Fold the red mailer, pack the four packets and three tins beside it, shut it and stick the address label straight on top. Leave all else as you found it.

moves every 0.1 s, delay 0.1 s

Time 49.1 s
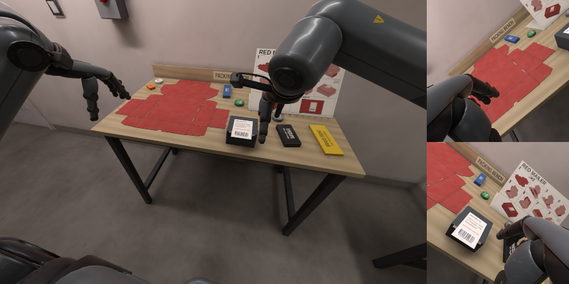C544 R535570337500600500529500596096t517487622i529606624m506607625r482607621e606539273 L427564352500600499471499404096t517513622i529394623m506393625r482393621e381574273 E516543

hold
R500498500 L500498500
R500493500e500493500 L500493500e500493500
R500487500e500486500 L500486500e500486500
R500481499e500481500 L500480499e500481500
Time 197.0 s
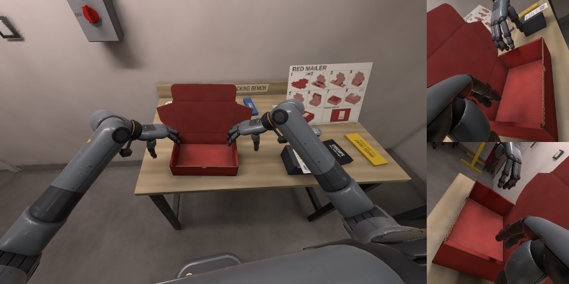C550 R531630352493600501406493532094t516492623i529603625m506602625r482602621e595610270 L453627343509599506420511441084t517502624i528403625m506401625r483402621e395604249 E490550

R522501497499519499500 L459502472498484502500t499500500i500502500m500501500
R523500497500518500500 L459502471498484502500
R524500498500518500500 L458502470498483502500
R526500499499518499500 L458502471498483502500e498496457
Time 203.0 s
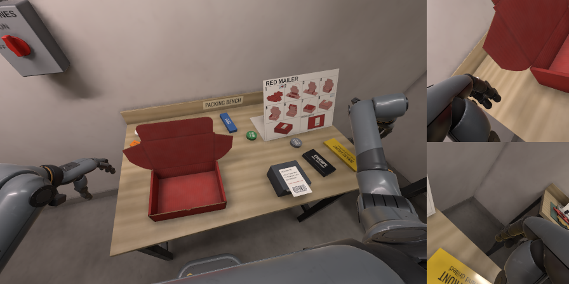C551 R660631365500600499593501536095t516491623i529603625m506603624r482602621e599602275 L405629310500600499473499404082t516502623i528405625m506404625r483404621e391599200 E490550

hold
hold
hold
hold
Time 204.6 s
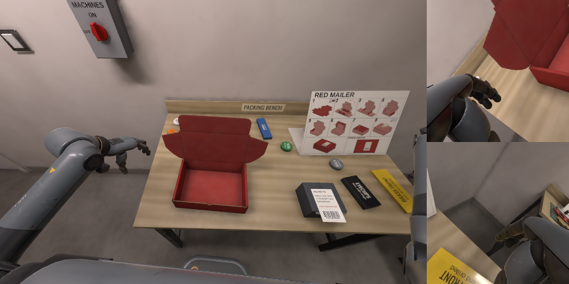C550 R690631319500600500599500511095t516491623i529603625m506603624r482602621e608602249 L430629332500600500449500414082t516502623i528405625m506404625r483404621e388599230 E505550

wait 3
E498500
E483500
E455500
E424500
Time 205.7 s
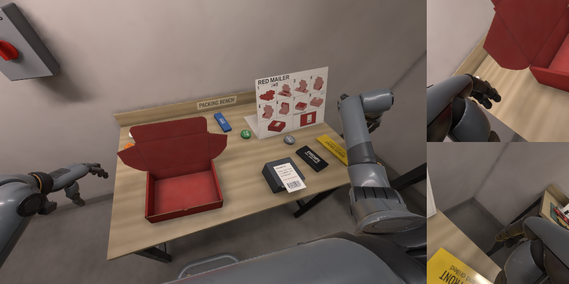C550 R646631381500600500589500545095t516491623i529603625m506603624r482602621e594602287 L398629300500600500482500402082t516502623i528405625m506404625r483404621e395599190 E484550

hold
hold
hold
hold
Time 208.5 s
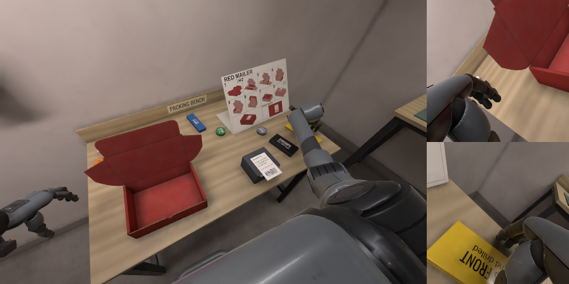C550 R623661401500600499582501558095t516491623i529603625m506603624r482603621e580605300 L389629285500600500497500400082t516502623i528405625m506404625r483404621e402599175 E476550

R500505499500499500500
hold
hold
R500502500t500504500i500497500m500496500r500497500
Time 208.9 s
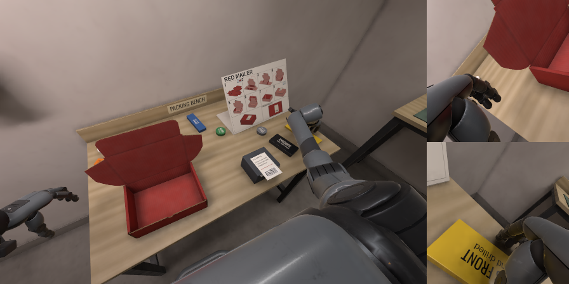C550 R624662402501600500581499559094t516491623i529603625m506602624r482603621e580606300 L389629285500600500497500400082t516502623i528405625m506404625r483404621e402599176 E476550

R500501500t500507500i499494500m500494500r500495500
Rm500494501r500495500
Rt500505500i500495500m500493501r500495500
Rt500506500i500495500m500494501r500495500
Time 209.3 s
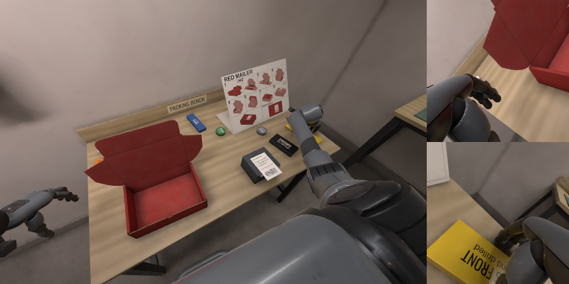C550 R624662402501600500581499559083t517498623i528596625m506599624r483597621e580606300 L389629285500600500497500400082t516502623i528405625m506404625r483404621e402599176 E476550

R500501499t500507500i500495500r500495500
Rt500507500i500495500m500495500r500495500
Rt500506500i500495500m500495500r500495500
Rt500506500i500495500m500495500r500495500
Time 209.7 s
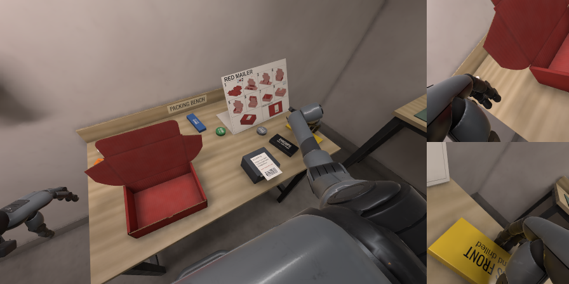C550 R624662402501600500581499559071t517505623i528590625m506595624r483591621e580606300 L389629285500600500497500400082t516502623i528405625m506404625r483404621e402599176 E476550

Rt500501500i500499500m500494500r500495500
Ri500501500r500499500
Rm500495500
Rm500495500
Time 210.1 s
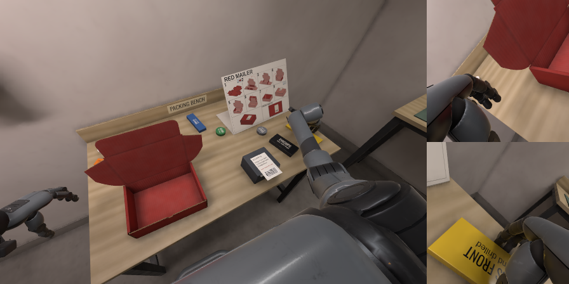C550 R624662402500600500581500559069t517505623i528590625m506590624r484589621e580606300 L389629285500600500497500400082t516502623i528405625m506404625r483404621e402599176 E476550

Rm500495500
Rt500503500i500499500m500500501
R500497500t501511500i500494500m500498500r500498500
R500492500t501519499i499490500m500496500r500497500
R500481500t501523498i499488500m500493499r500496500
R500471500i499488500
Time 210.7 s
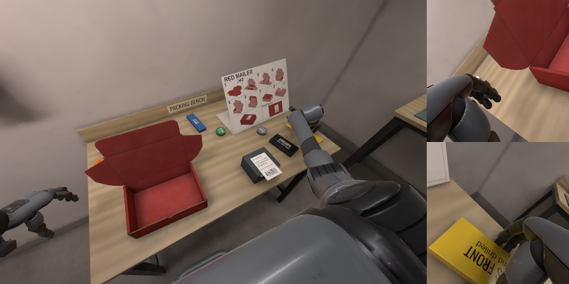C550 R623661401500600500581500559065t517507623i527589624m506589624r484589621e580606300 L389629285500600500497500400082t516502623i528405625m506404625r483404621e402599175 E476550

R500463500t501523498i499486500m500492500r500496500
R500463500
R500477500i499487500r500496500
R500492500
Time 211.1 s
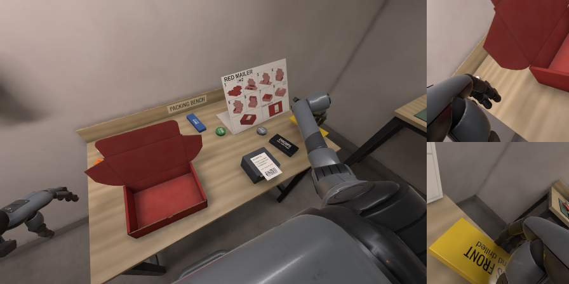C550 R623649401500600500581500559064t516508623i527588625m506588624r484588621e582605299 L389629285500600500497500400082t516502623i528405625m506404625r483404621e402599176 E476550

hold
hold
R494484496500499500500
R485471490500498500500e507504490
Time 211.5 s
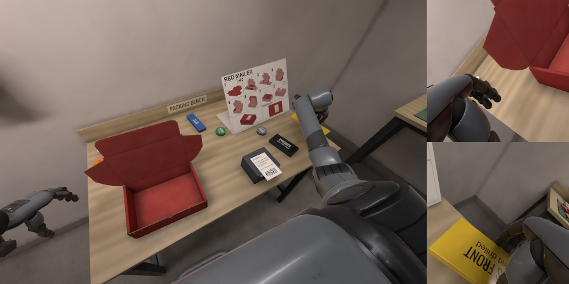C550 R623645401500600500581500559064t516508623i527588625m506588625r484588621e583604299 L389629285500600500497500400082t516502623i528405625m506404625r483404621e402599175 E476550

R472478480499495501500
R460492472498492502500
R454499469497490502500
R454500469496490502500
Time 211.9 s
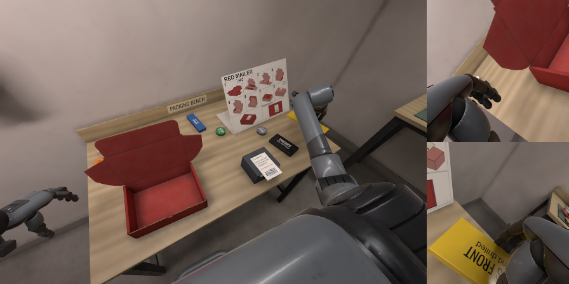C550 R612637394499600499577501564064t516508623i527588625m506588625r484588621e584609291 L389629285500600500497500400082t516502623i528405625m506404625r483404621e402599176 E476550

R453501468496491502500
R453501468497491502500
R453500468497490502500e495511475
R453500468497490503500e495509476
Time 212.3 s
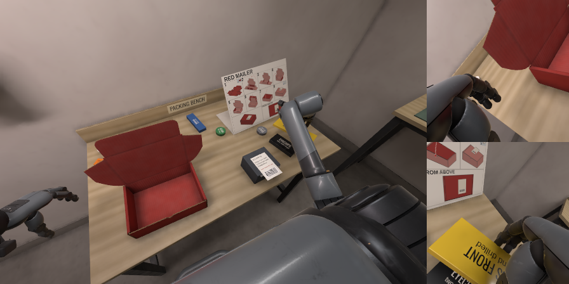C550 R592637380498600495567505574064t516508623i527588625m506588625r484588621e581617279 L389629285500600500497500400082t516502623i528405625m506404625r483404621e402599176 E476550

R453501468496490503500e493508478
R453501468496490502500e492508479
R453500468497491502500e492507481
R452500468497491502500
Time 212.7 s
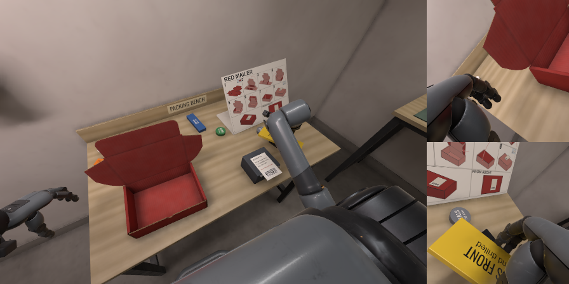C550 R572637366496599490555510583064t516508623i527588625m506588625r484588621e578621269 L389629285500600500497500400082t516502623i528405625m506404625r483404621e402599176 E476550

R453501468497490502500
R453501468497490502500
R453500469496490503500
R453500469496491503500
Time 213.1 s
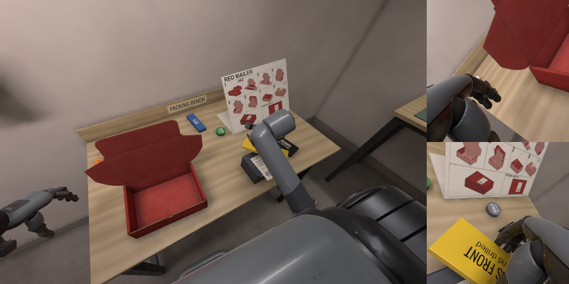C550 R552637353496599486542514589064t516508623i527588625m506588625r484588621e574623261 L389629285500600500497500400082t516502623i528405625m506404625r483404621e402599176 E476550

R452500470497491502500e492503492
R451500472498490502500e493502495
R450500473499488502500e493502497
R451500474501488501500
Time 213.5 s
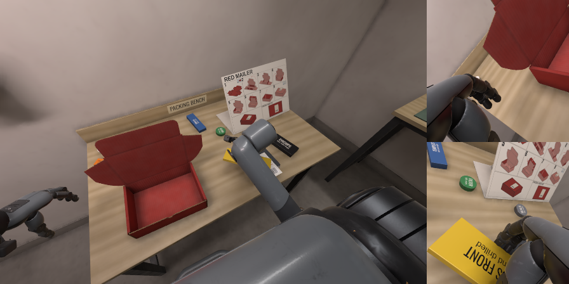C550 R531637340495598482529519594064t516508623i527588625m506588625r484588621e571624257 L389629285500600500497500400082t516502623i528405625m506404625r483404621e402599176 E476550

R450500476503487501500
R449500477504486501500
R448500478503486501500
R449500479503486501500
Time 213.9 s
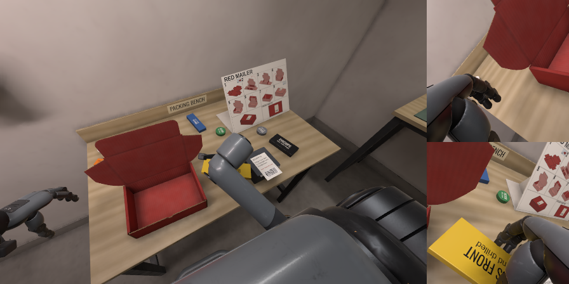C550 R510637329498599485510515598064t516508623i527588625m506588625r484588621e568625257 L389629285500600500497500400082t516502623i528405625m506404625r483404621e402599176 E476550

R449500480504486501500e487502512
R448500480504486501500e485502514
R449500480504486501500
R449500479504486501500e479502514
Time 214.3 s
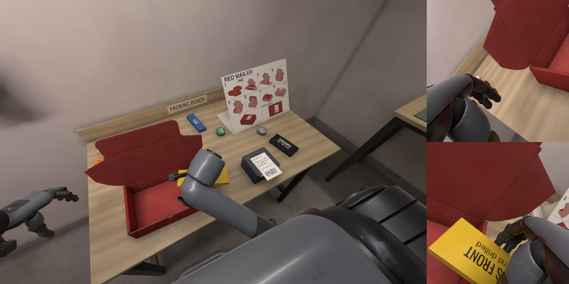C550 R487637320500600491489509599064t516508623i527588625m506588625r484588621e561627262 L389629285500600500497500400082t516502623i528405625m506404625r483404621e402599176 E476550

R449500479504486501500e482499526
R450500480504486501500e481498526
R456506483503488501500e481498516
R465514486502490501500e487498509
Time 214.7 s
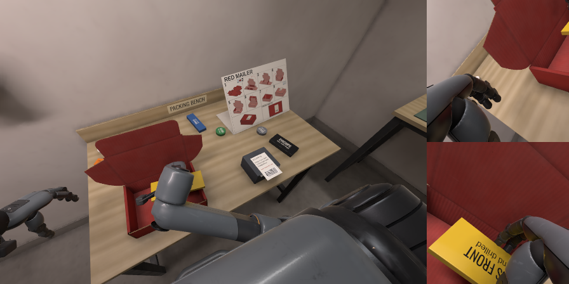C550 R468637313501600497471503596064t516508623i527588625m506588625r484588621e552626271 L389629285500600500497500400082t516502623i528405625m506404625r483404621e402599176 E476550

R480527491501494501500t503523498m500492499e501498508
R493538497e511500503
R500542501500500501500
R502539501
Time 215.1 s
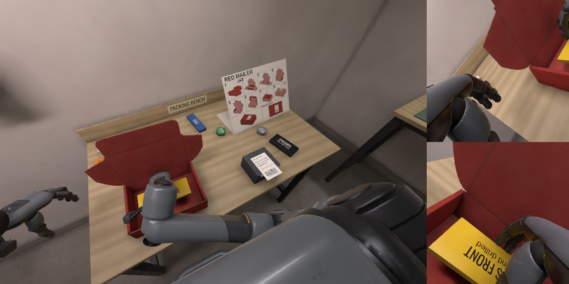C550 R455648308501600500459500591064t517508623i527588625m506588625r484588621e551626275 L389629285500600500497500400082t516502623i528405625m506404625r483404621e402599176 E476550

R501529501
R501520500
R501510500
hold
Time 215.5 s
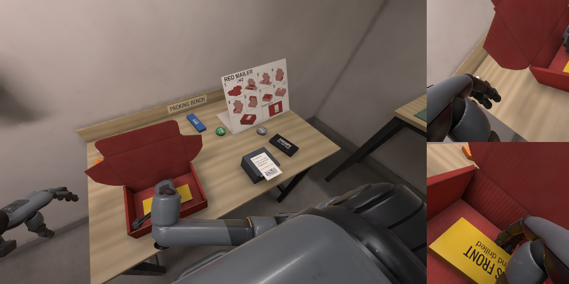C550 R455661308500600500460500591064t518508623i527588625m506588625r484588621e554626273 L389629285500600500497500400082t516502623i528405625m506404625r483404621e402599176 E476550

hold
Rt500518499i500491500m500495499r500497500
R501501500t500506500i500497500m500498500r500499500
Rt500499500i500501500m500501500r500501500
Rt500499500i500501500m500501500r500502500
Rt500499500i500502500m500502500r500502500
Rt500498500i500502500m500503500r500503500
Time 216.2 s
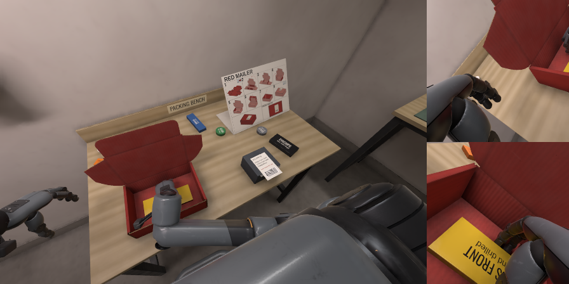C550 R455661308500600500460500591068t518505623i528590625m506589624r484589621e554626273 L389629285500600500497500400082t516502623i528405625m506404625r483404621e402599176 E476550

Rt500493500i501505500m500506500r500505500
Rt500488499i501509500m500512500r499509500
Rt499488499i501507500m500513500r499507500
Rt499495500i500502500m500511500
Rt500500501i500499500m500506500
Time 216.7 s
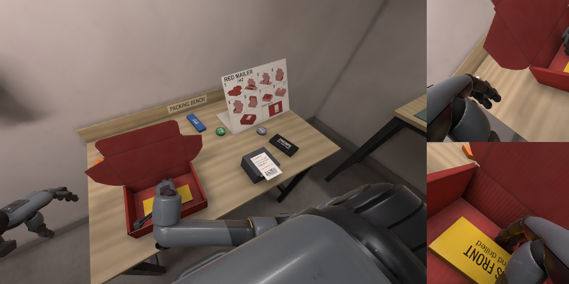C550 R455661308500600500460500591088t517494623i528599625m506599624r483598621e554626273 L389629285500600500497500400082t516502623i528405625m506404625r483404621e402599176 E476550

Rt500503501
R500498500m500501500
R500487500m500499500
R499472500m500495500
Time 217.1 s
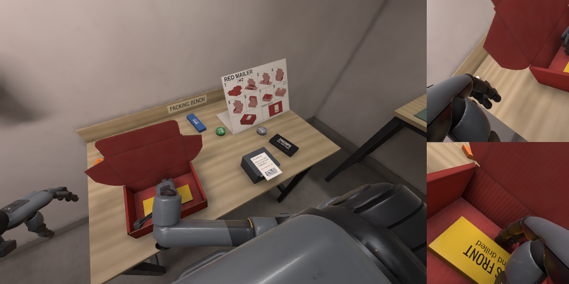C550 R455661308500600500460500592090t517494624i528598625m506605624r483599621e554626273 L389629285500600500497500400082t516502623i528405625m506404625r483404621e402599176 E476550

R499458500m500494500e490499507
R502452501t500507501i500496501m500498501e488498508
R511458504498502499500t500500499i500501500m500498500e493499504
R523470509497504499500t500498500i500501500e502500501
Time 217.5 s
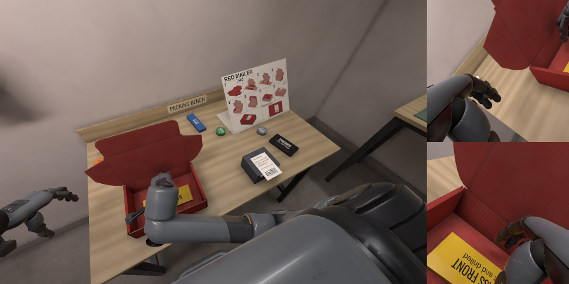C550 R456645308500600500460500591085t517497624i528597625m506600624r483599621e551626275 L389629285500600500497500400082t516502623i528405625m506404625r483404621e402599176 E476550

R538485514496507498500e516500496
R548495518494509498500e526499492
R552499520494510498500e529498490
R552500520494510498500e528498489
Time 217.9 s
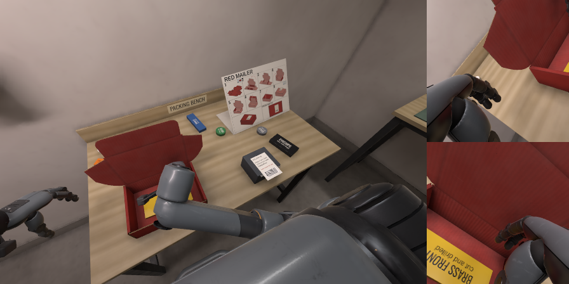C550 R470637313501600494469506595087t517495624i528598625m506598624r483599621e557626273 L389629285500600500497500400082t516502623i528405625m506404625r483404621e402599176 E476550

R551500521494510498500e526497489
R550500521494510498500e523496490
R550500522495510498500
R550500524496511498500
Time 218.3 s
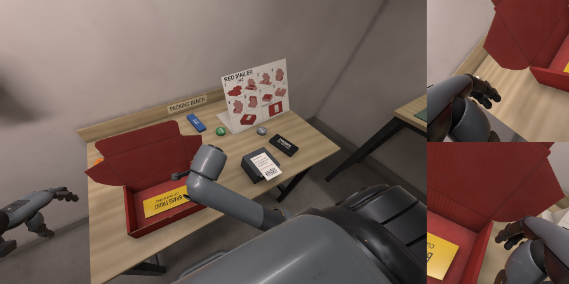C550 R493637322502599484483516597087t517495624i528598625m506598624r483599621e568624268 L389629285500600500497500400082t516502623i528405625m506404625r483404621e402599176 E476550

R549500525499512498500
R548500525502514498500
R547500526503515498500
R546500528503515498500
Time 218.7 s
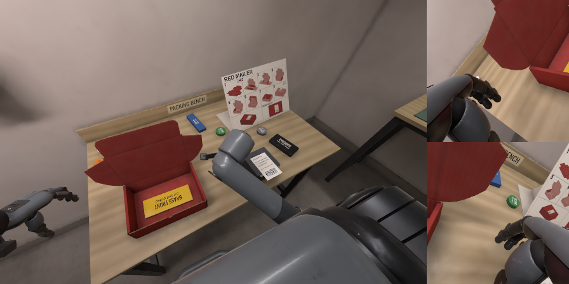C550 R511637331501598481499519598087t517495624i528598625m506598624r483599621e576622263 L389629285500600500497500400082t516502623i528405625m506404625r483404621e402599176 E476550

R545500528504515498500e511495499
R545500529504515498500
R545500529504515498500
R546500529503515498500
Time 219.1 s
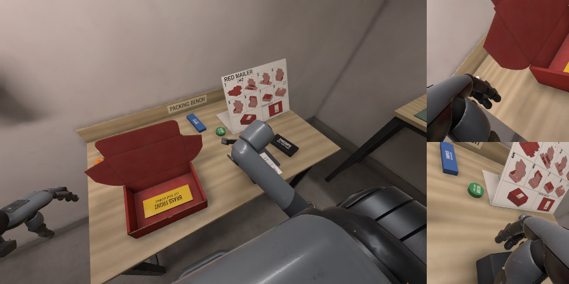C550 R534637345499599486524514596087t517495624i528598625m506598624r483599621e580621262 L389629285500600500497500400082t516502623i528405625m506404625r483404621e402599176 E476550

R546500529504515498500
R545499529504515498500
R545500528504515498500e505496511
R545500529504515498500e505495513
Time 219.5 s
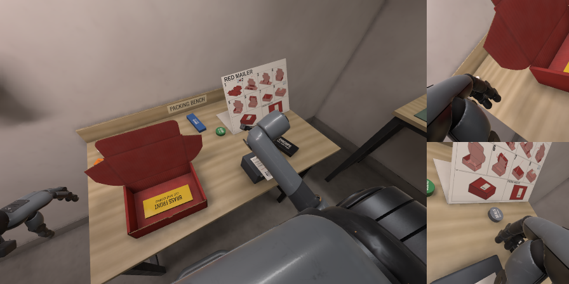C550 R554637357498600491545509589087t517495624i528598625m506598624r483599621e581620265 L389629285500600500497500400082t516502623i528405625m506404625r483404621e402599176 E476550

R544500529504515498500e503496515
R545500528504515498500e502495517
R545500529504515499500e502495519
R542502527503515499500e501494519
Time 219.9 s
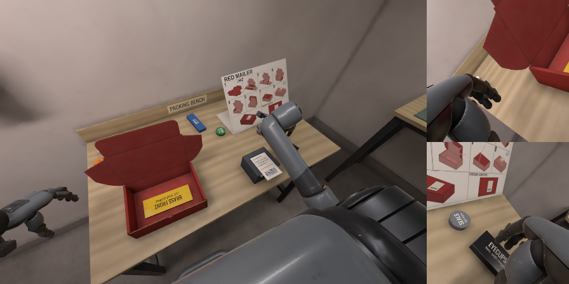C550 R574637370499600496564504577087t517495624i528598625m506598624r483599621e583618271 L389629285500600500497500400082t516502623i528405625m506404625r483404621e402599176 E476550

R531515520503511498500
R518526512502506498500
R507521505
hold
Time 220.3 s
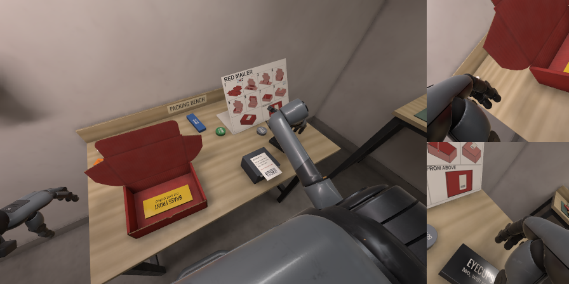C550 R588643379500600499576501565087t517495624i528598625m506598624r483599621e583617276 L389629285500600500497500400082t516502623i528405625m506404625r483404621e402599175 E476550

R499501499501500500500
hold
R500503500t500499500i500502500m500502501r500501500
R503516501500501500500
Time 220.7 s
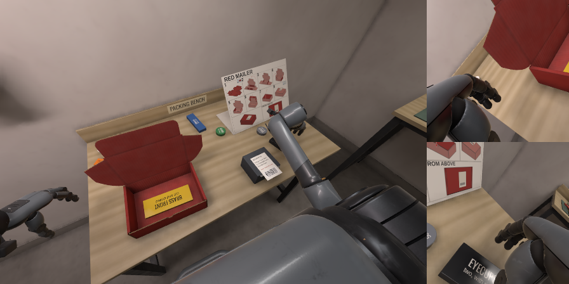C550 R588645379500600500576500565087t517495624i528598625m506598624r483599621e582617276 L389629285500600500497500400082t516502623i528405625m506404625r483404621e402599176 E476550

R505530501m500501500r500501500
R504530501
R502523500
R500519499
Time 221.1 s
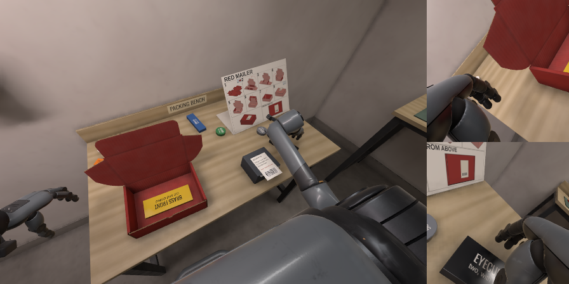C550 R589653380500600500577500564090t517494624i528600625m506600625r483600621e581618274 L389629285500600500497500400082t516502623i528405625m506404625r483404621e402599176 E476550

R500517499
R500510500
hold
hold
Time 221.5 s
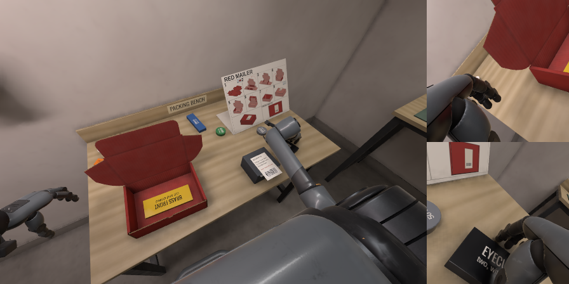C550 R590661380500600500577500564090t517494624i528600625m506600624r483600621e580619273 L389629285500600500497500400082t516502623i528405625m506404625r483404621e402599176 E476550

hold
R500500500t500504500i500496500m500495500r500495500
hold
Ri500496499m500495500r500495500
Rt500502499i500496499m500495500r500495500
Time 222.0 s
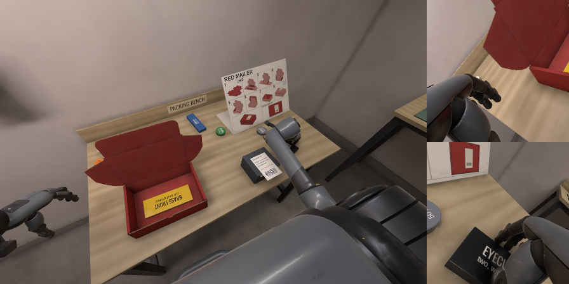C550 R590661380500600500577500564082t517498624i528596625m506596624r483595621e580619273 L389629285500600500497500400082t516502623i528405625m506404625r483404621e402599176 E476550

Rt500503500i500495500m500495500r500495500
Rt500504500i499493500m500495500r500495500
Rt500505500i499493500m500495500r500495500
Ri499494500m500495500r500495500
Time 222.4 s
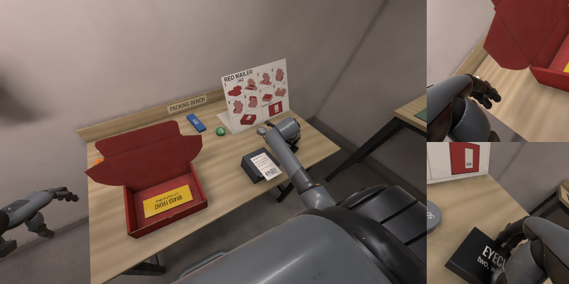C550 R590661380500600500577500564072t517501624i527589624m506590624r484589621e580619273 L389629285500600500497500400082t516502623i528405625m506404625r483404621e402599176 E476550

Rt500504500i499494500m500495500r500495500
Rt500504500i499494500m500495500r500495500
Rt500499500i500500501m500495500r500495500
Ri500501500m500495500r500499500
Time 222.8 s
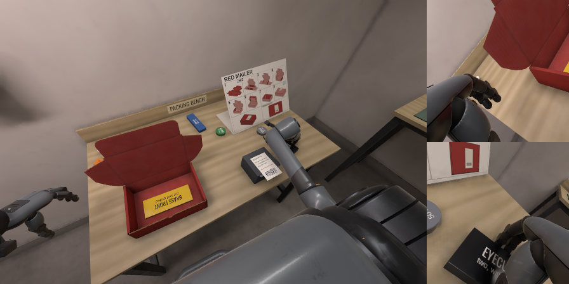C550 R590661380500600500577500564063t517504624i527584624m506584625r484584621e580619273 L389629285500600500497500400082t516502623i528405625m506404625r483404621e402599176 E476550

Rt500508500i500495500m500499500
Rt500519500i499490499m500498500r500498500
Rt501525499i499488499m500496499r500497500
Rt501523499m500495499
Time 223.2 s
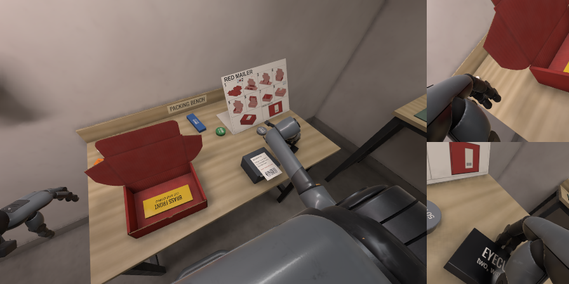C550 R590661380500600500577500564061t517505624i527582625m506583625r484583621e580619273 L389629285500600500497500400082t516502623i528405625m506404625r483404621e402599176 E476550

Rt501522498i499487499m500493499r500496500
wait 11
R500496500
R500491500
R500481500e505497503
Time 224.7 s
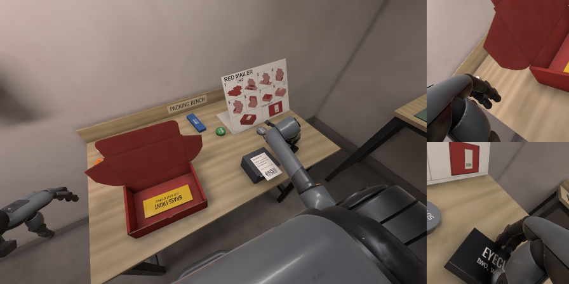C550 R590660380500600500577500564060t517506624i527582625m506582625r484583621e580619273 L389629285500600500497500400082t516502623i528405625m506404625r483404621e402599176 E476550

R500471500e507496504
R500465500e506496506
R500464500e504496507
R500477500
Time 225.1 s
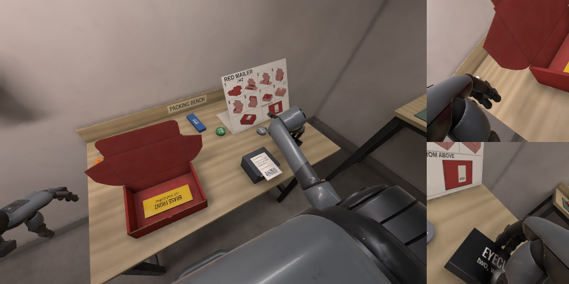C550 R590648380500600501577500564060t517506624i527582625m506582625r484583621e582617275 L389629285500600500497500400082t516502623i528405625m506404625r483404621e402599176 E476550

R500492500
Rt502522499m500494499
hold
R499498499
R492486495500499500500
